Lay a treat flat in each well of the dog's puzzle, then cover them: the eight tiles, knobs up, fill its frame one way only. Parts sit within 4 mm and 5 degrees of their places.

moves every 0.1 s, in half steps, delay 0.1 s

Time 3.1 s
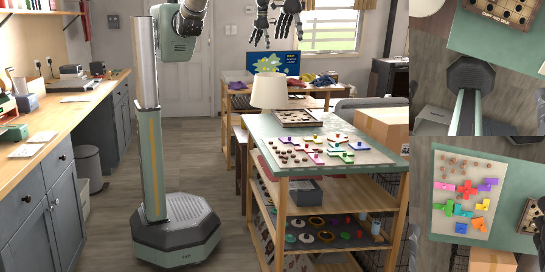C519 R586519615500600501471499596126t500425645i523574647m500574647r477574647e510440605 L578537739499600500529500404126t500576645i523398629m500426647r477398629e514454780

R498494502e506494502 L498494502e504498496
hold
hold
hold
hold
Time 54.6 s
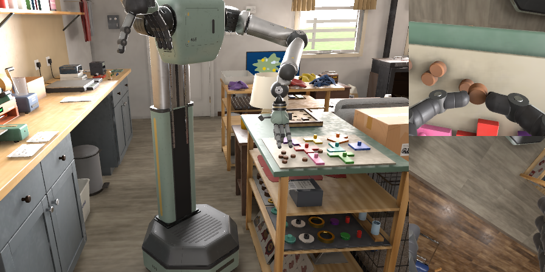C519 R453518502501600501574499568126t500425645i523574647m500574647r477574647e410438565 L577633602501599486496514599015t500518629i523404635m500485631r477403634e608529671

L559486605e523474609
L565496611e512478615
L569500613e504476620
L566500615e494476618
L564500615e486472613
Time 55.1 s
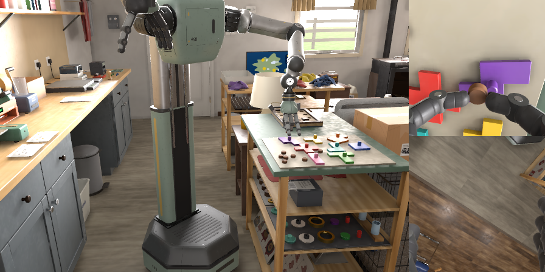C519 R453518502501600501574499568126t500425645i523574647m500574647r477574647e410438565 L594629629501599486496514599015t500518629i523404635m500485631r477405636e613521701

L567500613e479472607
L567498613e471474603
L564500615e468474591
L565500613
L568500615
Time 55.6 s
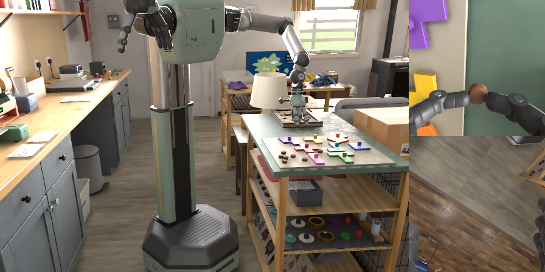C519 R453518502501600501574499568126t500425645i523574647m500574647r477574647e410438565 L614629664500599486496514599015t500518629i523404635m500485631r477405636e606513731

L567500613
L567498613
L565498611500502500500
L564498615
L565500611
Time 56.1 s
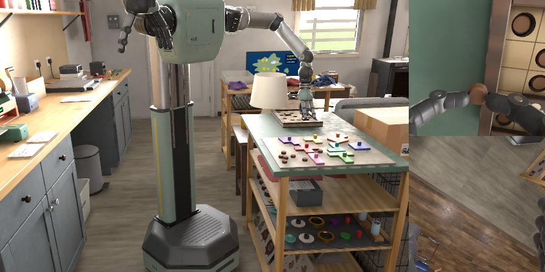C519 R453518502501600501574499568126t500425645i523574647m500574647r477574647e410438565 L632629695500599486497514599015t500518629i523404635m500485631r477405636e597508747

L563502607
L552512591
L540522574
L524524541
L509518518
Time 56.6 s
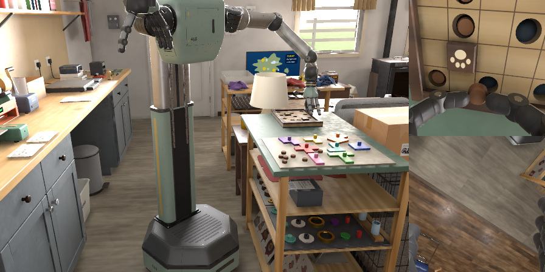C519 R453518502501600500574499568126t500425645i523574647m500574647r477574647e410438565 L647633720500599486497514599015t500518629i523404635m500485631r477405636e596508749

L500508506
hold
hold
hold
hold
hold
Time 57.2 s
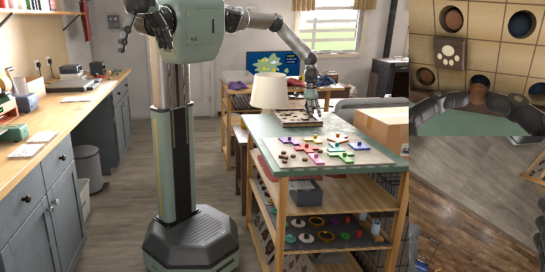C519 R453518502500600500574499568126t500425645i523574647m500574647r477574647e410438565 L648635721500599486497514599015t500518629i523404635m500485631r477405636e597509747

L498498498
L496498496
hold
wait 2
L498502502
L500508504t500499499m500502499
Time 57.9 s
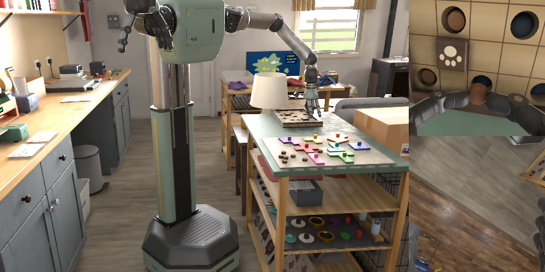C519 R453518502500600500574499568126t500425645i523574647m500574647r477574647e410438565 L648635721500599486497514599015t500518629i523404635m500485631r477405636e597509747

L498512502i500499499r500498498
L498512502
L498510502t500499500i500498498r500497498
L498506502
L498502500r500495496
